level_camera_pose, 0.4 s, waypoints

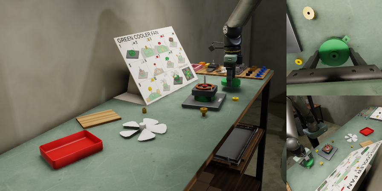R 362 363 1180, 0 100 -1, 43 1 90, 81. Base. Camera 404, -2 33 95, 100 7 0
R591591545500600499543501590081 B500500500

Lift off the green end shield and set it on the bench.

R592597547500600500543500590071
